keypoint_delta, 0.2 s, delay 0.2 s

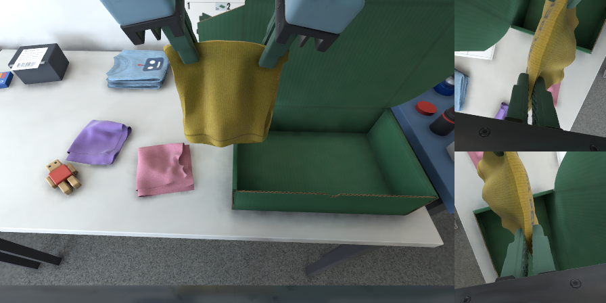R 52 153 260, -18 92 34, 6 -33 94, 7. L -48 150 264, 18 93 33, 5 33 -94, 6. Base. Head 0 54. Camera 1258, 0 81 58, 100 0 0

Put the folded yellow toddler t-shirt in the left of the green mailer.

R499500500501498505501501496 L499500500500499504501502496 B496456500
